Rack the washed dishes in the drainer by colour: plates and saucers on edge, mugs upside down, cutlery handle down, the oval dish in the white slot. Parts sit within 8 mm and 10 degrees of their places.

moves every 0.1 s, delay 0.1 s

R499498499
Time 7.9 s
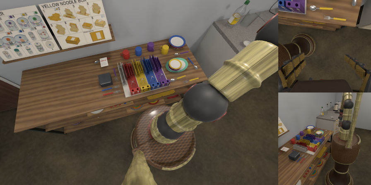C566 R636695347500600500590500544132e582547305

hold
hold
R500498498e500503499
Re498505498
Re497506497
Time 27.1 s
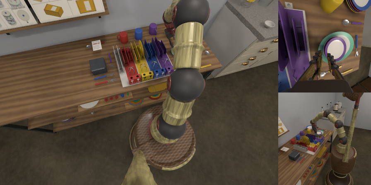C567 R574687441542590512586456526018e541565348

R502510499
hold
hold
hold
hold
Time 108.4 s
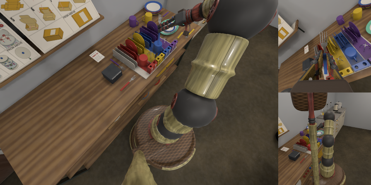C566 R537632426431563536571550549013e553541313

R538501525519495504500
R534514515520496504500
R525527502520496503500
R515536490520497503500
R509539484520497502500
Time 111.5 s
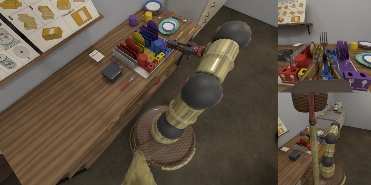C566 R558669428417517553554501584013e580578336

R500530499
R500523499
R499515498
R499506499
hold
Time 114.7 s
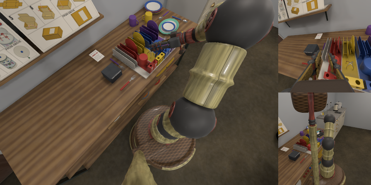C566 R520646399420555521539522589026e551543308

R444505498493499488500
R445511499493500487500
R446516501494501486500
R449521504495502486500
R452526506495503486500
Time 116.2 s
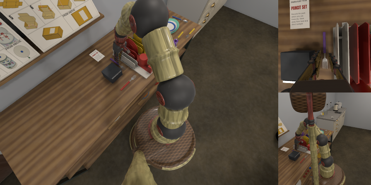C567 R455693409481598504563509577026e506558334

hold
R503497499
hold
hold
hold
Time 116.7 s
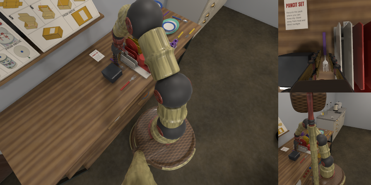C566 R454694409481598505564509577026e505559335

R502499501
hold
R502499500
hold
hold
R499507500
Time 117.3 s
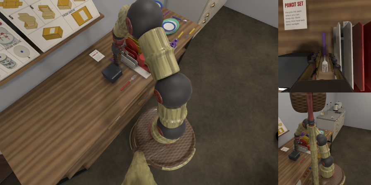C566 R455695410481598505564509577026e505559335

R497515500
R497520500
R497516501
R498513500
R499509499
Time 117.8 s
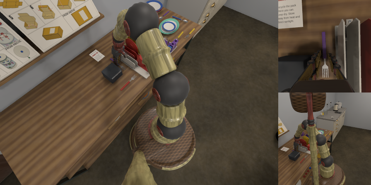C566 R453703410481598505564509577026e502564338

R500505499
R501501499
hold
hold
R501501499500500500474
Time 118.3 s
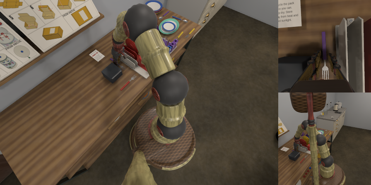C566 R452704410481598505564508577026e502564339

hold
hold
hold
hold
hold
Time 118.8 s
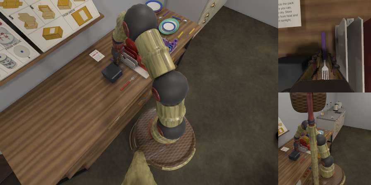C566 R452704411481598505564508577019e502564339

hold
hold
hold
hold
R502491500499501501500
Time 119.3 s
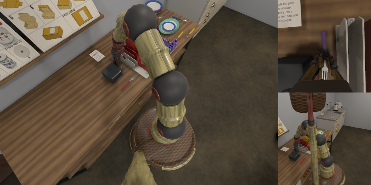C566 R452704410481598505564508576013e502564339

R504476500498503503500
R507460502496507506500
R512453503493510509500
R514451505491513511500
R515452506490513511500
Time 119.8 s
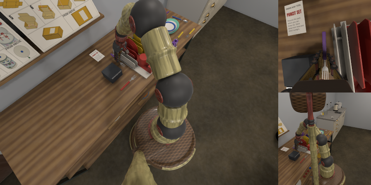C566 R456689411473596501570520568013e507558336

R515453506489513511500
R515453506489513511500
R515452505489514512500
R515453505489513512500
R515452505489513511500
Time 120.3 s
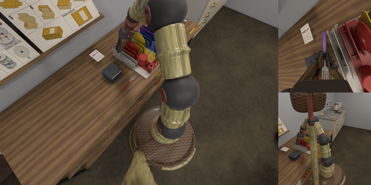C566 R463664414451587492578547541013e521550332

R515454505489513511500
R514454505489513511500
R515453505489512511500
R515453506489512511500
R515454506488513511500
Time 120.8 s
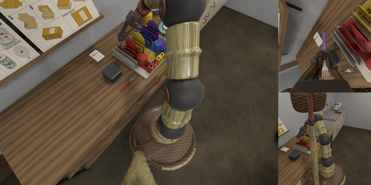C566 R469643417436576489574565516013e528547330

R515455505488513511500
R516455505488512511500
R517455506488512511500
R518457507488512510500
R520460508488513510500
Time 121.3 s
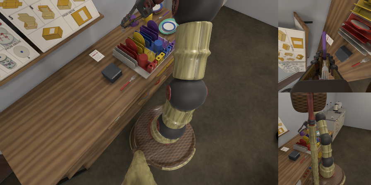C566 R477620421421560491561578485013e535544328

R524464509488513510500
R528481510488513510500
R529506510488512510500
R530525509488512510500
R532529509487513510500
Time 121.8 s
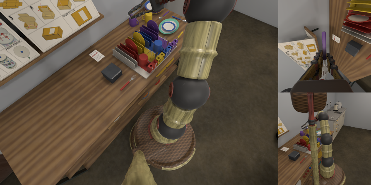C566 R492614427410543500538580454013e544545330

R535525508487513509500
R537522507488513509500
R537521507488513509500
R537520507488513509500
R537519508488513508500
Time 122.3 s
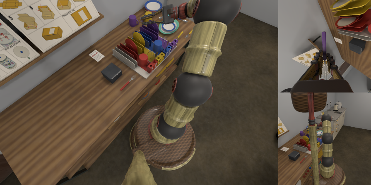C566 R511626432405529513512571431013e554552335

R538519508488513508500
R538518508488514508500
R538517507487514508500
R538517507488514508500
R538517508488513508500
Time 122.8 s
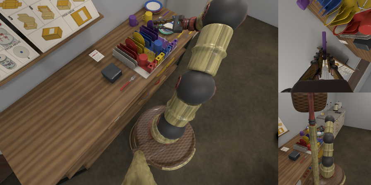C566 R528635436406520528487555418013e562557338

R539518508488514508500
R539516508488514508500
R538516507488514508500
R538516507488514508500
R538518508488515507500
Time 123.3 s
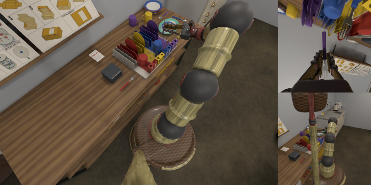C566 R548644441413515546461533414013e572563339

R539518508488515507500
R539517507489515507500
R539517507489515508500
R534520507490514507500
R525524505491512506500
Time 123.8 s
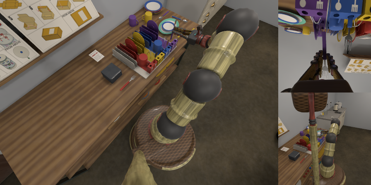C566 R570656446426516565435507424013e582569339

R515521503493509504500
R506510500
hold
hold
hold
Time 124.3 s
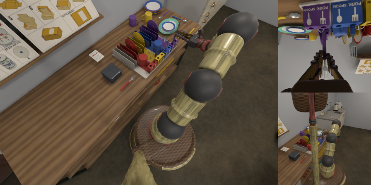C566 R574662447431518570429500430013e583571340

hold
hold
R498496498
hold
hold
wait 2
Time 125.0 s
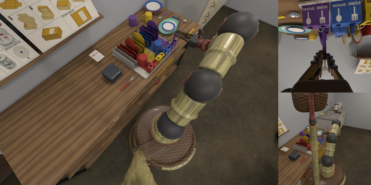C566 R573661447431518570429500430013e583571340

R500503499501502500500
R499508499502503500500
R499509499
R499506499
R500505499
R499508498
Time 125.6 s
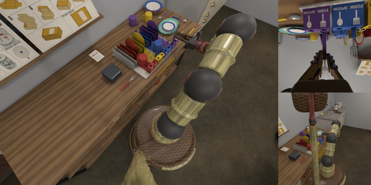C566 R573665447432517572427501431013e584573341

R499517498
R499525499
R500530499
R500530499500501500500
R500523498
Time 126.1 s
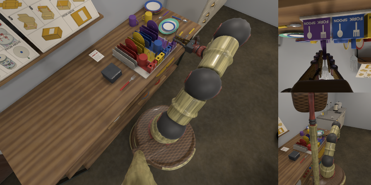C566 R573677447432516572427501431013e587582345

R499515498
R499506498
hold
hold
R499499499500499500513
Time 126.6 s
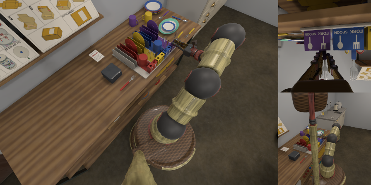C566 R573683447433516573427501432013e587585347

hold
hold
hold
hold
hold
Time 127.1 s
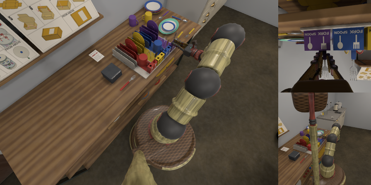C566 R573683447432516572427501431016e588586347

hold
hold
R504498493
R512495482500501500500
R515494470
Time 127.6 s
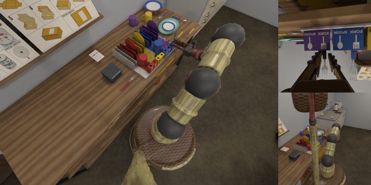C567 R574683446432516572427501431026e589585345

R511493460
R502495454
R495496450
R491498447
R489498445
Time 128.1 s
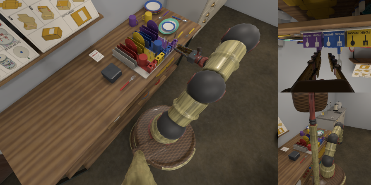C566 R577681424434516573426501433026e592577334

R488498445
R488499445
R488499445
R488498445
R488498445
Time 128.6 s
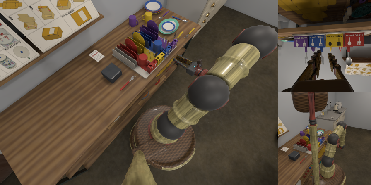C566 R572682400434516573426501433026e594572325

R488498445
R488499444
R488499445
R490499456
R494499477
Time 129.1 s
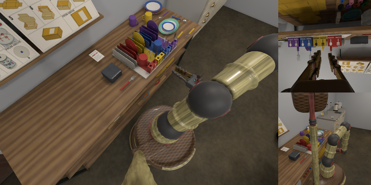C566 R566681370434516573426501433026e598567308

Re509501501
R499499500
hold
hold
hold
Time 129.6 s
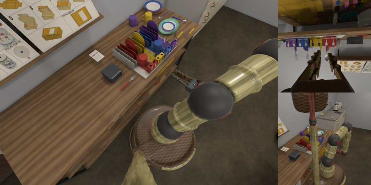C566 R565682367433516573426501432026e599567308

hold
hold
R500499498
hold
hold
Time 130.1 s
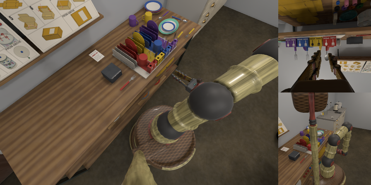C566 R566682367433516573427501432026e599567308

R500498499
hold
B500499501
B500497501
B499494502
B499491503
B499489505
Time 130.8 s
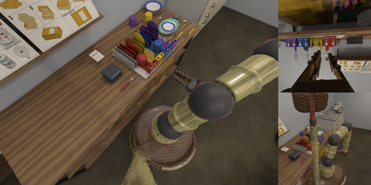C566 R566681367433516573427501432026e600567308

B499486506
B498483507
B498480508
B498478510
B498476511
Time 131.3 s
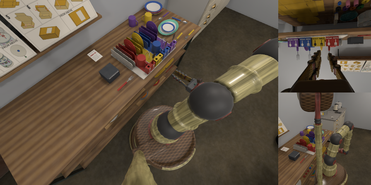C566 R566681367433516573427501432026e599567308

B497474512
B497471512
B497468513
B497466514
B496464516
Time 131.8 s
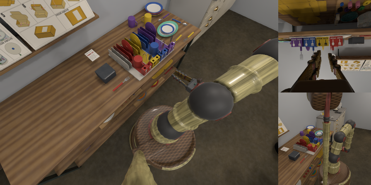C566 R566681367433516573427501432026e601567309

B496461516
B496459517
B496457518
B496455519
B496453520
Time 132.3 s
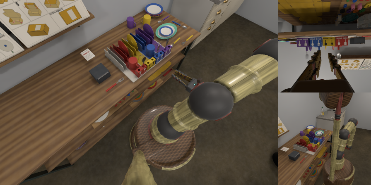C566 R566681367433516573427501432026e601567309

B496451521
B496450522
B496448522
B495446522
B495445523
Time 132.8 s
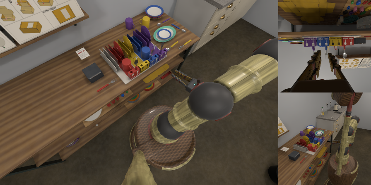C566 R566681367433516573427501432026e602567310

B495444524
B495442525
B495440525
B495440525
B495439526
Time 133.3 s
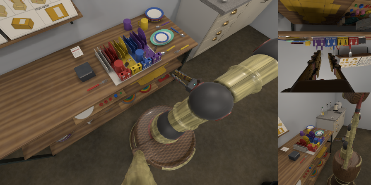C566 R566681367433516573427501432026e602567310

B495438527
B495437527
B494436527
B494436527
B495435527
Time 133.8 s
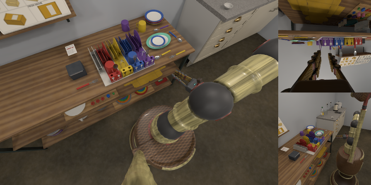C566 R566681367433516573427501432026e602567310

B495435527
B495434528
B494435528
B495435528
B495435527
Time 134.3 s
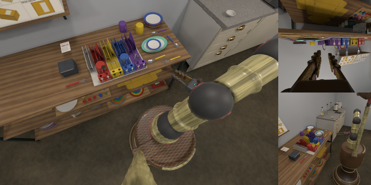C566 R566682367433516573427501432026e601567310

B495434527
B494435527
B494436528
B495436527
B495437527
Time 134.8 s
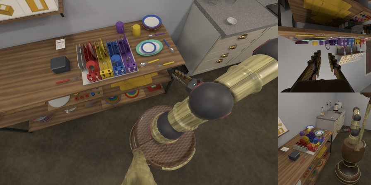C566 R566681367433516573427501432026e601567310

B495438526
B495438526
B495439526
B495440526
B495442525
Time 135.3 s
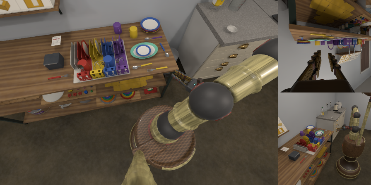C566 R565682367433516573427501432026e601567310

B495443524
B495444523
B495446523
B495447522
B496449522
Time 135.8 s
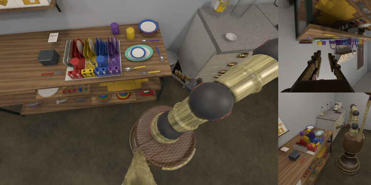C566 R565682367433516573427501432026e601567309

B496451521
B496453520
B496454519
B496456519
B496459518
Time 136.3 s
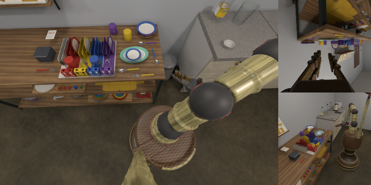C566 R565681367433516573427501432026e599567308

B496461517
B497463515
B497465514
B497467514
B497470513
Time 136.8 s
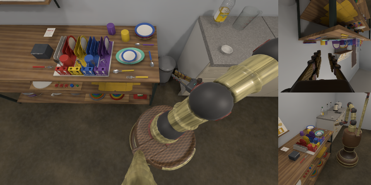C566 R565682367433516573427501432026e600567309

B497472512
B497475511
B498477510
B498480508
B498482507
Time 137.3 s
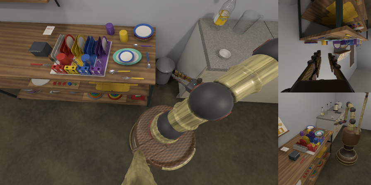C566 R565681367433516573427501432026e599567309

B498485506
B499488505
B499491504
B500493503
B500495502
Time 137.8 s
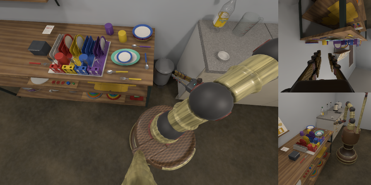C566 R565682367433516573427501432026e599567308

hold
hold
hold
R488506515497498493503
R477514532493496487500
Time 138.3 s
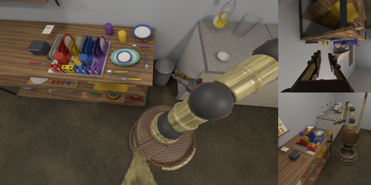C566 R565682367433517573427501432026e597566310

R469515545491494483500
R469511546490494483500
R471506546490494483500
R472502546490495482500
R471500546491494482500
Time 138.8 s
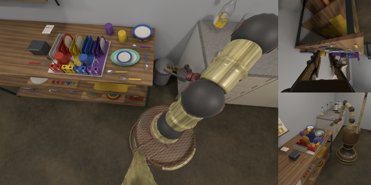C566 R551688389435546560436509423029e574556322

R471499547491494483500
R472499547491494483500
R472498546491493483500
R472498545491493483500
R472498544491492484500
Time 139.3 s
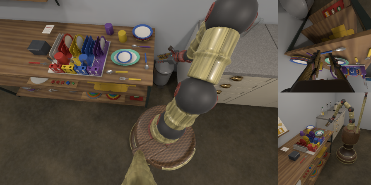C566 R538689411445571545448513415029e558551329

R472498543491492484500
R472499543492492484500
R471499542492492484500
R470500540492491484500
R470500539492491484500
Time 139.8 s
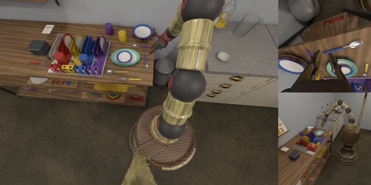C566 R522690435465591522467511406029e540555345

R470502537492491484500
R470502536493491484500
R470504535493491484500
R472507532493492485500
R477511526494492487500
